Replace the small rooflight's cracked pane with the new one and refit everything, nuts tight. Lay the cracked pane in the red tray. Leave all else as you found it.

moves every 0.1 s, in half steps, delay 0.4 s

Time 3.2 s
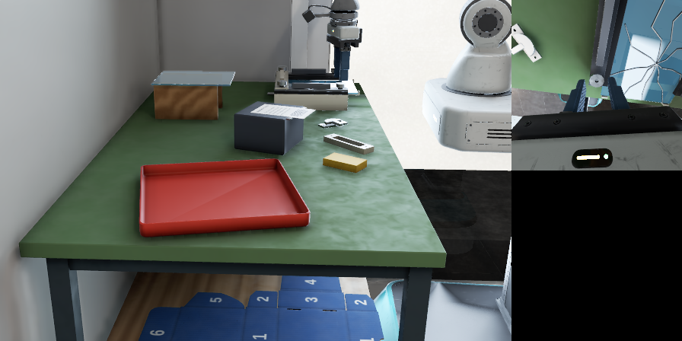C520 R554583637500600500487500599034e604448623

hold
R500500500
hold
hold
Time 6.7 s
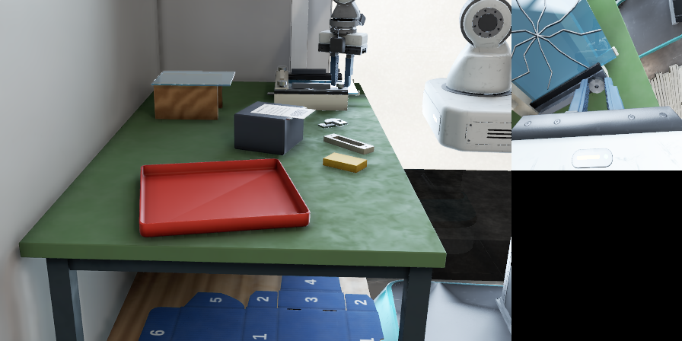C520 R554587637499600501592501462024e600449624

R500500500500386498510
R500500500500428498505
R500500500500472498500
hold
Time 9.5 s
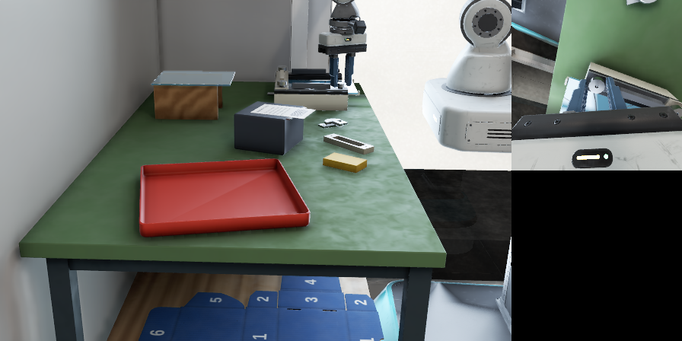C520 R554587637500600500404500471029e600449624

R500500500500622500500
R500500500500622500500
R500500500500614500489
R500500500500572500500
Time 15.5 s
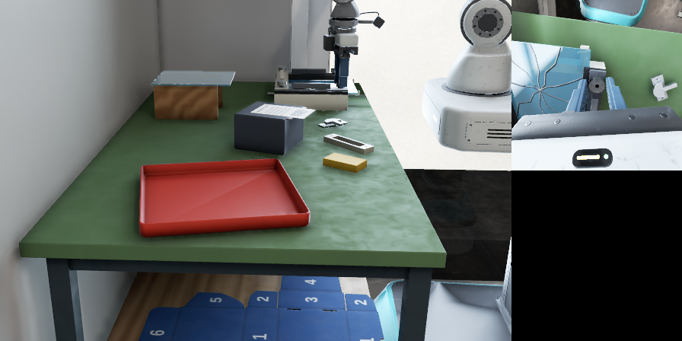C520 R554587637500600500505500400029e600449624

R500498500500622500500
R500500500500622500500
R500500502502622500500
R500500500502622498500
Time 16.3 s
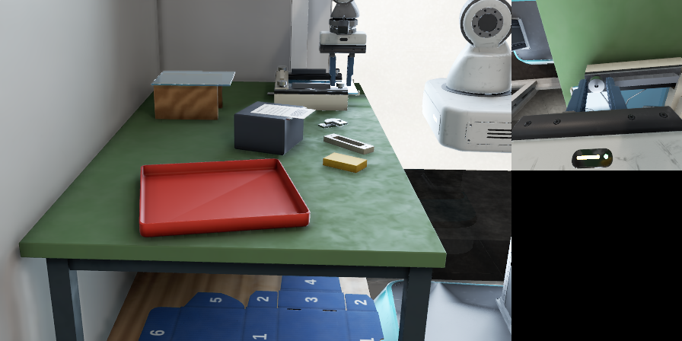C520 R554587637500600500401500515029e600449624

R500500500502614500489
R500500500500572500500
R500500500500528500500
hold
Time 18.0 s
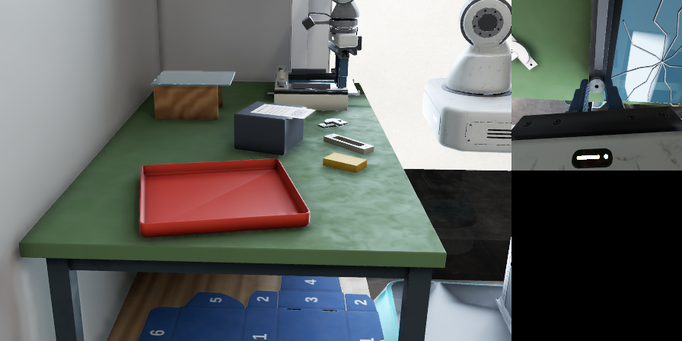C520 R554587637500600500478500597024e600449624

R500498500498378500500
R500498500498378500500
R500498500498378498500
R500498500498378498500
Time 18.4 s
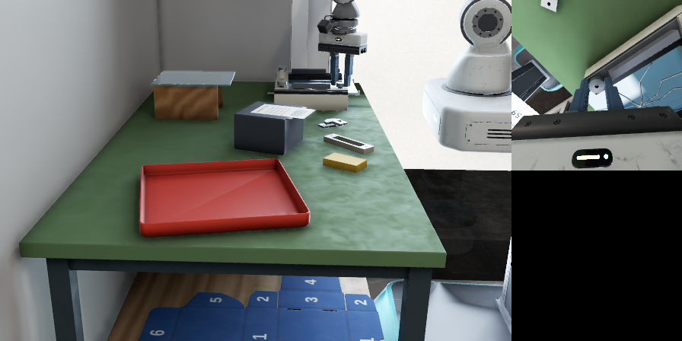C520 R554587637500600501411499545024e600449624

R500498500498378500500
R500498500500378500500
R500498500500380500500
R500498500498380500500
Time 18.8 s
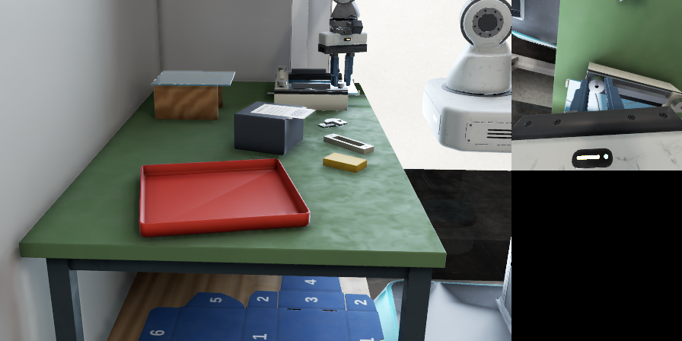C520 R554587637500600500409500459024e600449624

R500498500498378500500
R500498500498378500500
R500498500498378500500
R500498500498378500500
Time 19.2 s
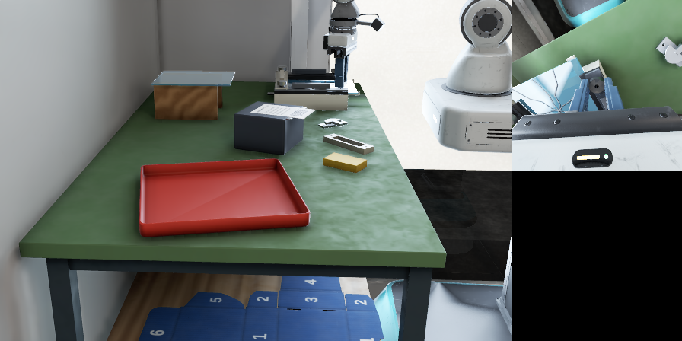C520 R554587637500600500474500404024e600449624

R500498500498378498500
R500500500498378498500
R500500500498378498500
R500498500498378498500
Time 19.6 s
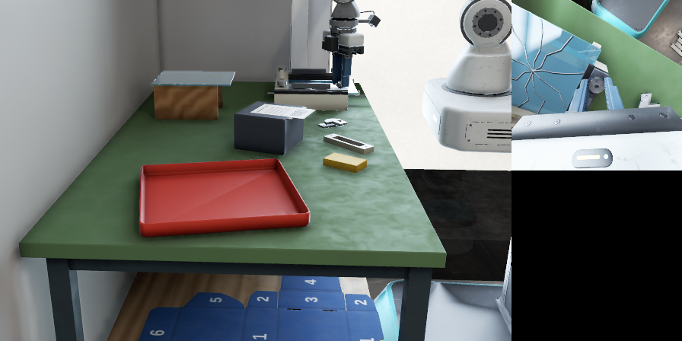C520 R554587637500600500558501419024e601449624

R500498500498378498500
R500496500498378498500
R500494500500378498500
R500492500500386500500
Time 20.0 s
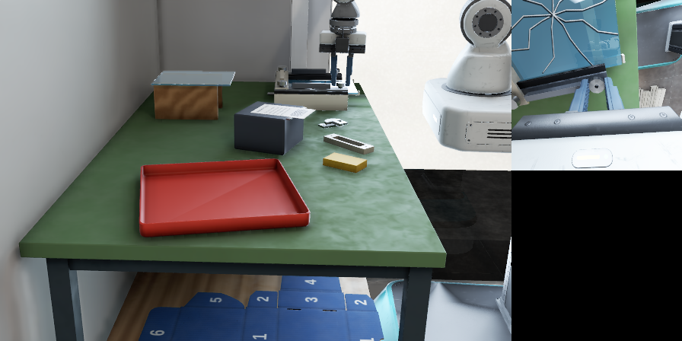C520 R554587637499600500599501483024e601449624

R500492500500428500500
R500492500500472500500
hold
hold
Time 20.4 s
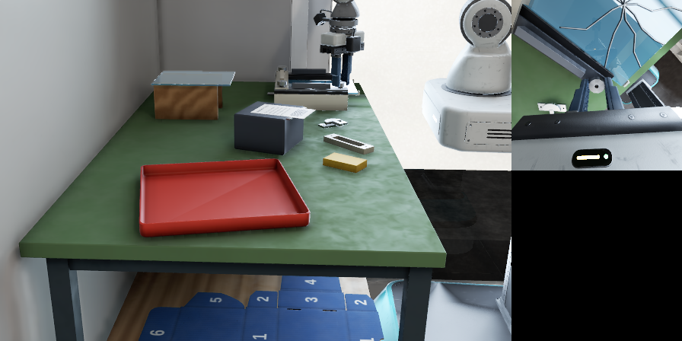C520 R554587637500600500568500573024e601449624

R500496500
R500498500500500500510
R500500500500500500505
hold
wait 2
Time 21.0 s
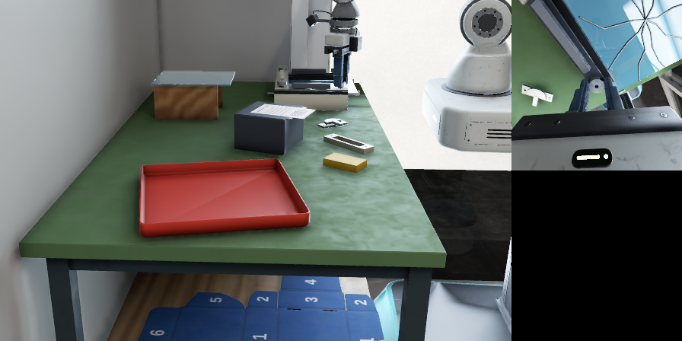C520 R554587637500600500551500586024e601449624

hold
R502500500500508500500
R500500500500550500500
R500498500500594500500
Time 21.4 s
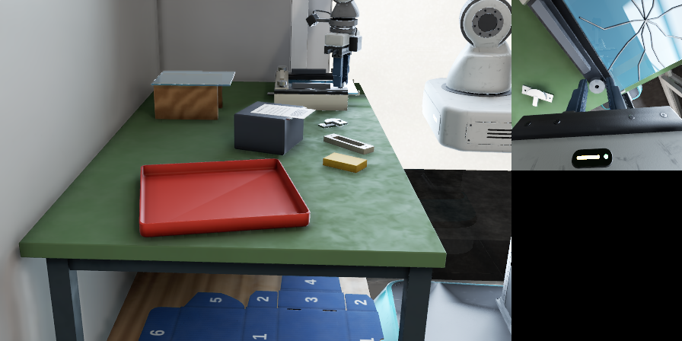C520 R553587637500600500551500586029e600449624

R500498500500616500500
R500500500500622498500
R500500500502622498500
R499500504502622500500
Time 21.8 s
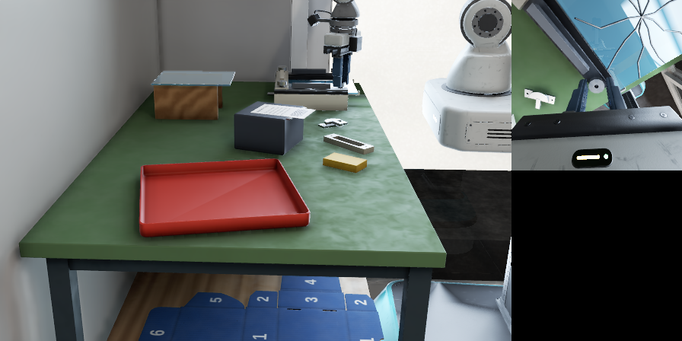C520 R554587637500600500562500578029e600449624

R500500500502622500500
R500500500500622500500
R500500500500622500500
R500500500502622500500
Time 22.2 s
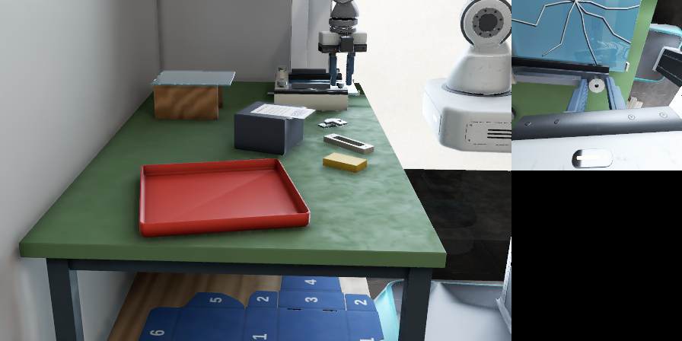C520 R554587637500600500600500503029e600449624

R500498500502622500500
R500500500500622500500
R500500500500622500500
R502500500500622500500
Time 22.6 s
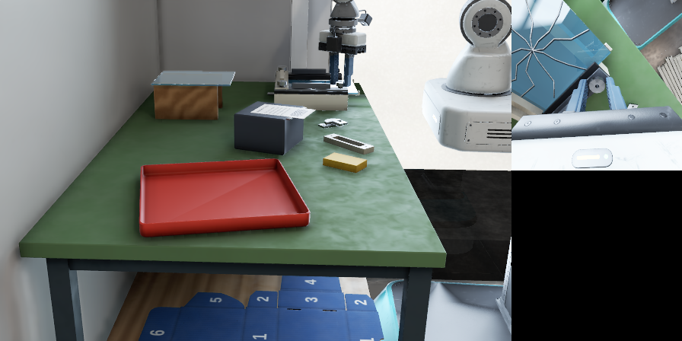C520 R554587637500600500566500425029e600449624

R500500500500622500500
R500500500500622500500
R500500500500622500500
R500498500500622500500
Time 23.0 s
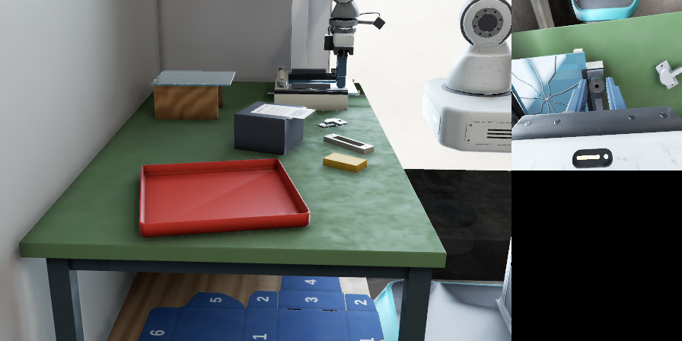C520 R554587637500600500483500401029e600449624

R500498500502622500500
R500500502502622500500
R500500500500622500500
R500500500500620500500
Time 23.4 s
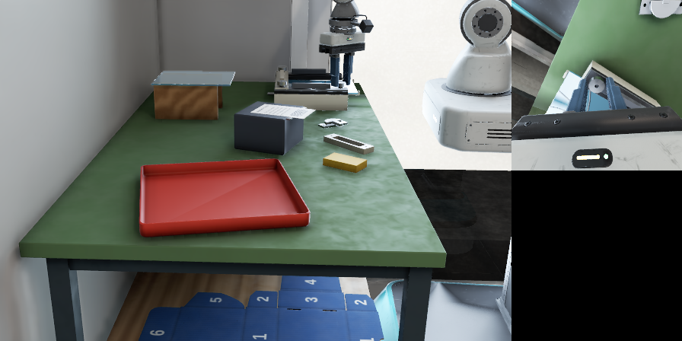C520 R554587637500600500413500451029e600449624

R500500500500620500500
R500500500500622500500
R500500500502622500500
R500500500502614500489
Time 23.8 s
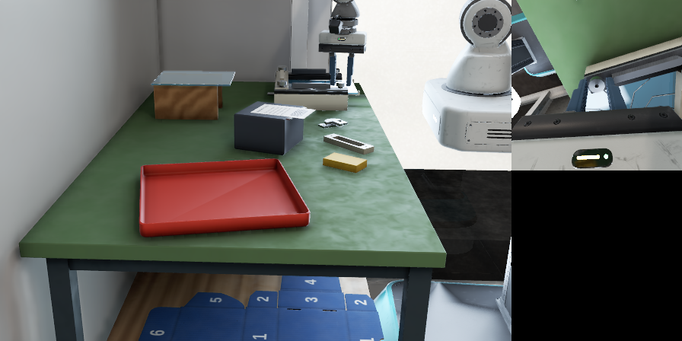C520 R554587637500600500407500537028e601449624

R500500498500574500500
hold
hold
hold
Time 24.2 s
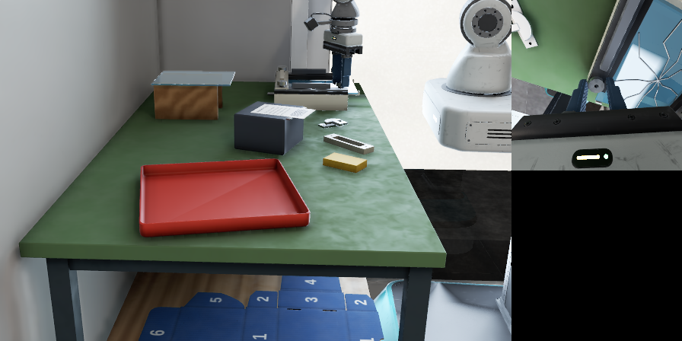C520 R554587637500600500469500595029e600449624

hold
R500498500500452500494
R500498500500402500500
R500498500500380500500
R500498500500378500500
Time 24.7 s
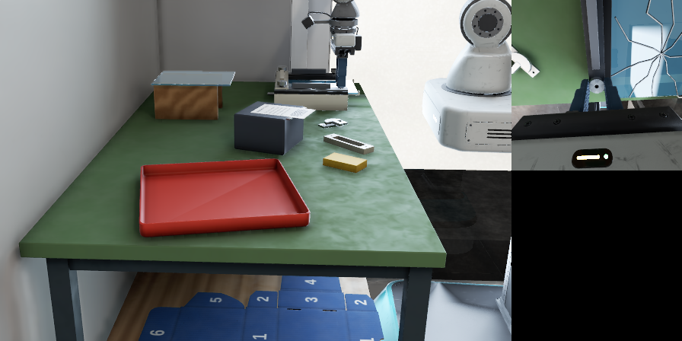C520 R554587637500600500501500600022e600449624

R500498500498378500500
R500498500498378500500
R500498500498378500500
R500498500498378500500
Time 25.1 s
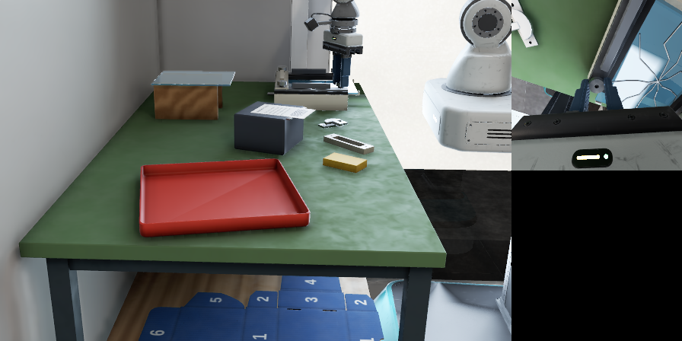C520 R554587637500600500448500585022e600449624

R500498500498378500500
R500498500498378500500
R500498500498378498500
R500498500498380498500
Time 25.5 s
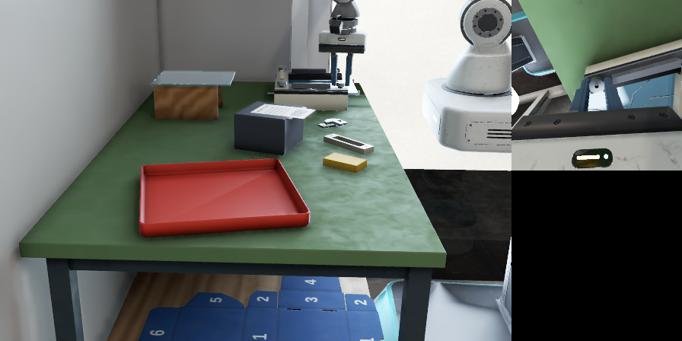C520 R554587637500600500401500513022e601449624

R500498500498380500500
R500498500498378500500
R500498500498378500500
R500498500498378500500
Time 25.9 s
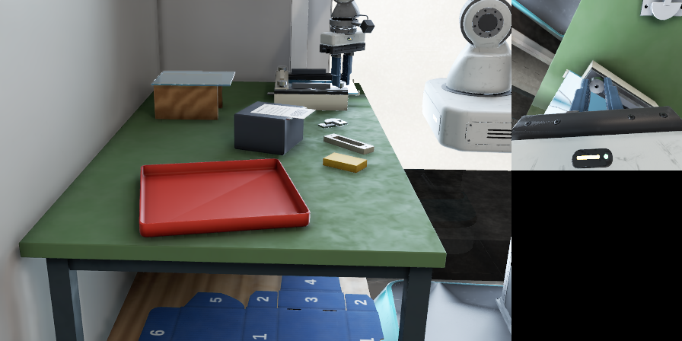C520 R554587637500600500427500431022e601449624

R500498500498378498500
R500498500498378498500
R500498500498378500500
R500498500498378500500
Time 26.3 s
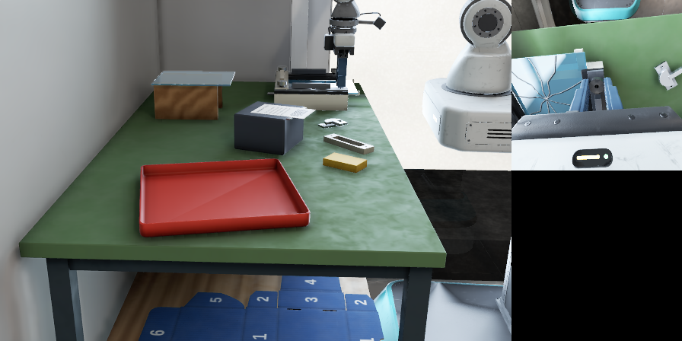C520 R554587637500600500507500400022e601449624

R500498500498378498500
R500498500498378498500
R500498500498378498500
R500496500498378498500
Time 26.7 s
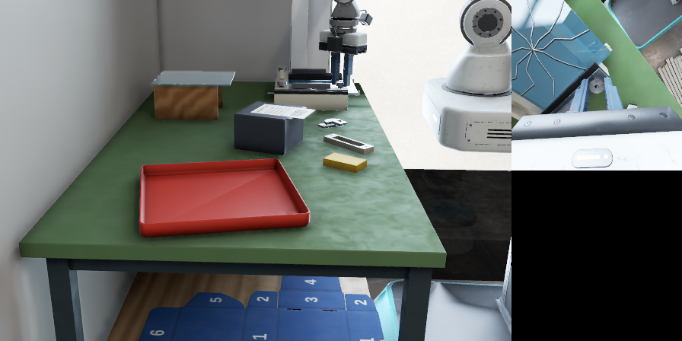C520 R554586637499600500582501442022e601449624

R500494500498378498500
R500492500500386498500
R500492500500428500500
R500492500500472500500
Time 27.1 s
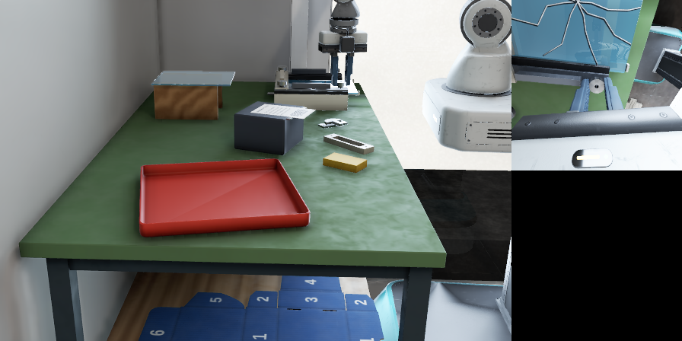C520 R554586637499600500599501516022e601449624

hold
hold
R500496500
R500498500500500500510
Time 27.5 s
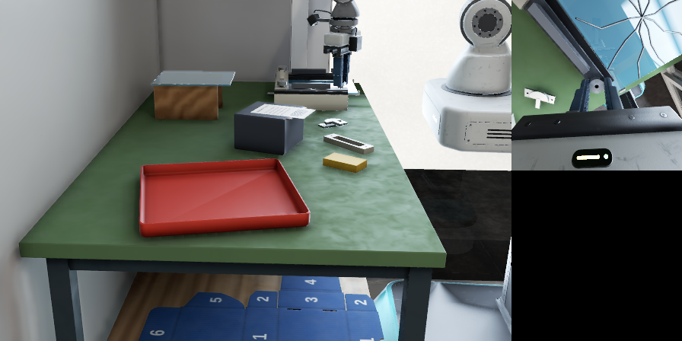C520 R554586637500600500555500583022e601449624

R500498500500500500506
hold
hold
R502502500500508500500
R502502500500550500500
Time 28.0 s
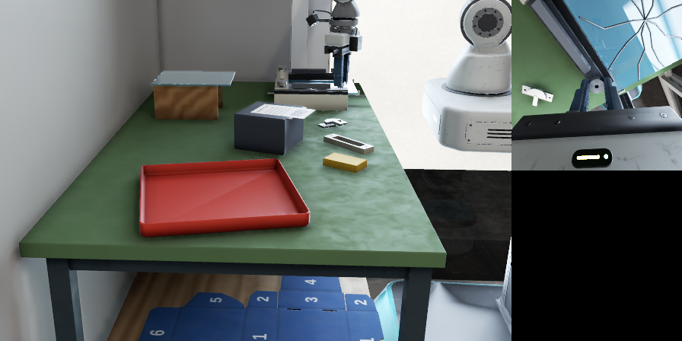C520 R554586637500600500551500586022e601449624

R500500500500594498500
R500500500500616498500
R500500500500622500500
R500500500502622500500
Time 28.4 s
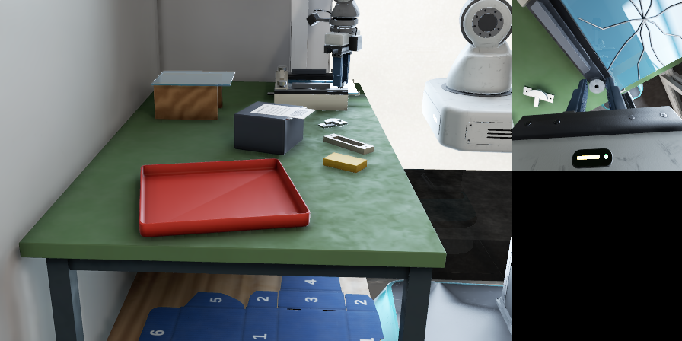C520 R554586637500600500552500585028e601449624

R499500506502622500500
R500500500502622500500
R500498498502622500500
R500500502500622500500
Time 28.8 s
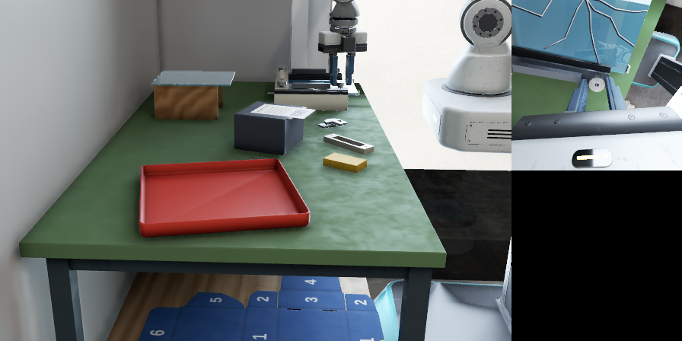C520 R554586636500600500597500525028e601449624

R500500500500622500500
R500500500500622500500
R500498500500622500500
R500500500500622500500
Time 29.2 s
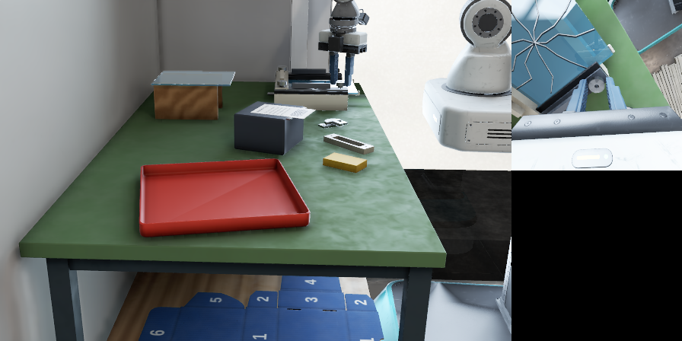C520 R554586637500600500574500433028e601449624

R500500500502622498500
R500500500502622498500
R500500500500622500500
R502500500500622502500
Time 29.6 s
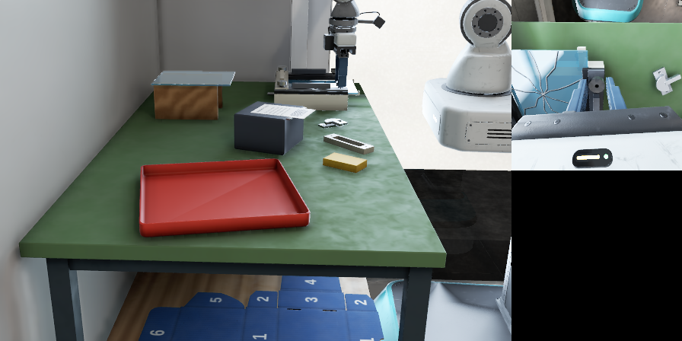C520 R554586637500600500494500400028e601449624

R502498500500622500500
R500498500500622500500
R498500500502622500500
R500500500502622500500
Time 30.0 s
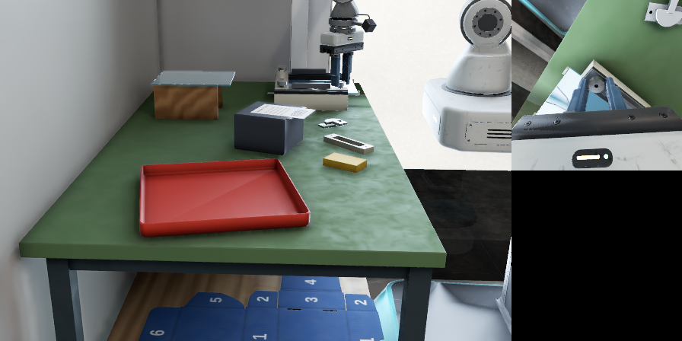C520 R553586637500600500426500433028e600449624

R500500498500622500500
R500500500500622500500
R500500500500622500500
R500500500502622500500
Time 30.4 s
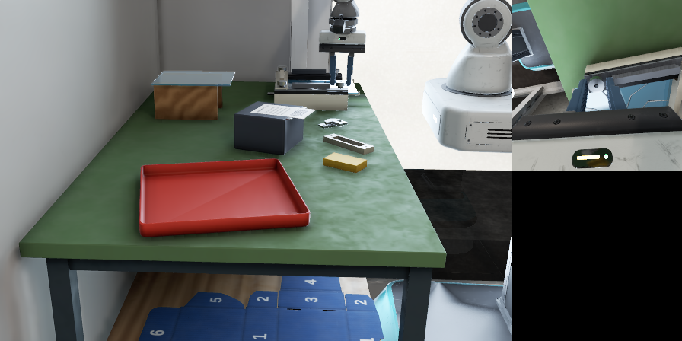C520 R554586637500600500403500526028e601449624

R500500500502614500489
R500500500500572500500
hold
R500498500500504500500
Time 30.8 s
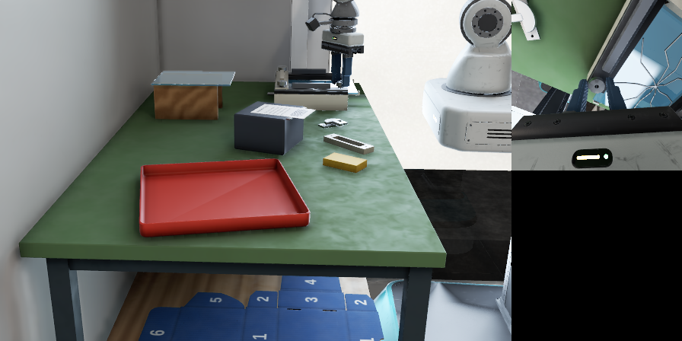C520 R554586637500600500459500591028e601449624

hold
hold
R500498500500500500493
R500498500500500500504
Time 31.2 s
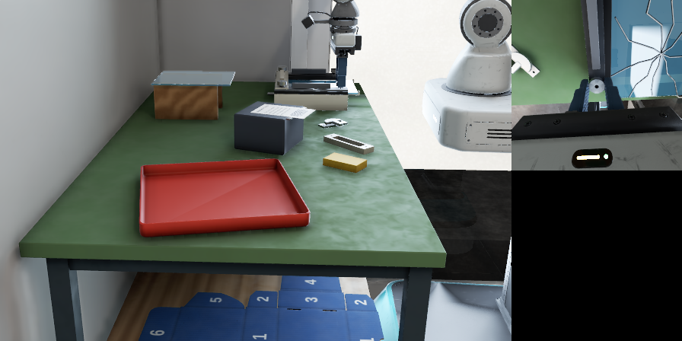C520 R554586637500600500501500600024e601449624

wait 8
R500496500500450500500
R500496500500402500500
R500496500500380500500
R500496500500378500500
R500496500498378500500
R500496500498378500500
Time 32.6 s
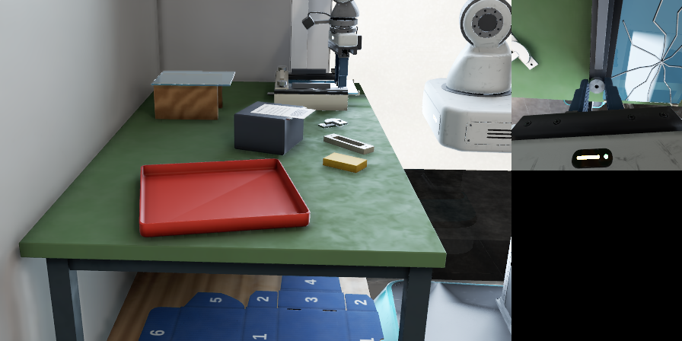C520 R554586637500600500478500597023e601449624

R500496500498378500500
R500496500498378500500
R500496500498378500500
R500496500498380500500
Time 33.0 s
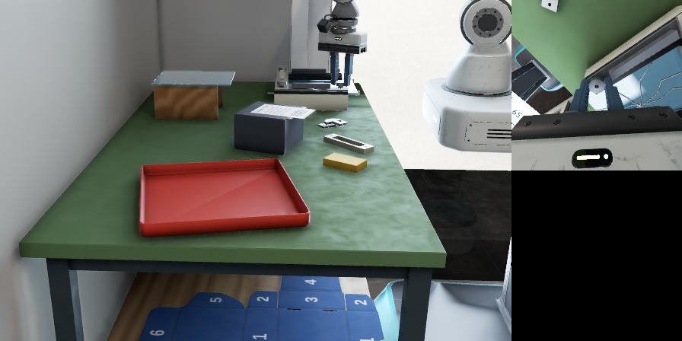C520 R554586637500600500416500554023e601449624

R500496500498380498500
R500496500500378498500
R500496500500378500500
R500496500500378500500
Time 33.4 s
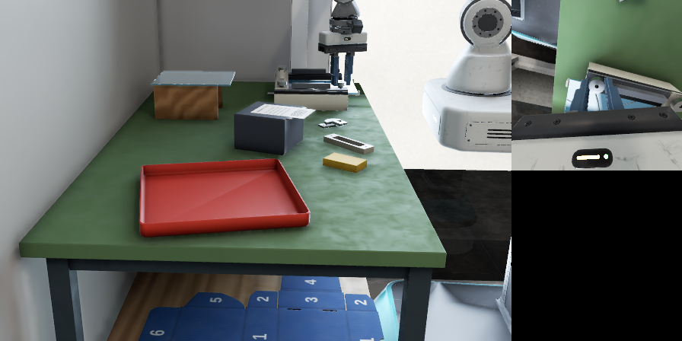C520 R554586637499600500409500459023e601449624

R500496500500378500500
R500498500498378500500
R500500500498378500500
R500500500500378500500
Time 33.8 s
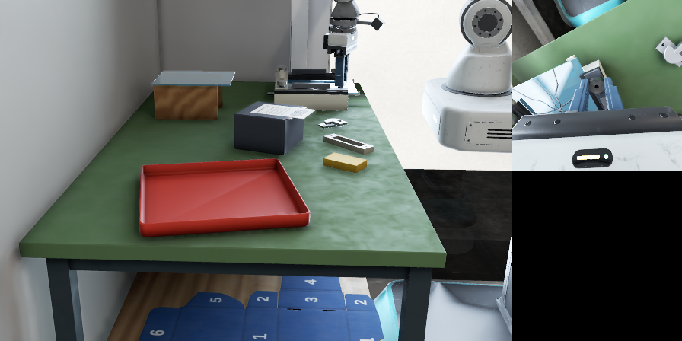C520 R554586637500600500474500404023e601449624

R500500500500378500500
R500500500500378500500
R500500500500378500500
R500498500500378500500
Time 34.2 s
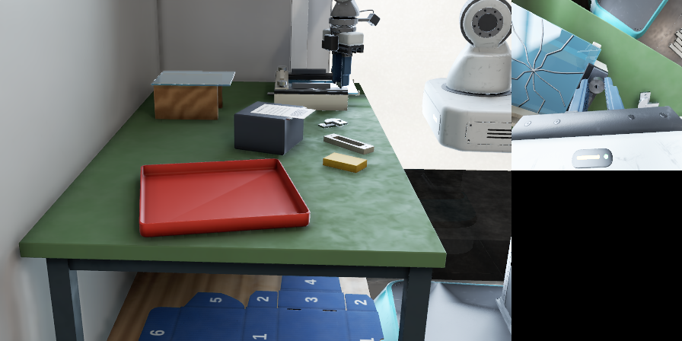C520 R554586637500600500558500419023e601449624

R500496500498378500500
R500496500498380500500
R500496500500380500500
R500496500500386500500
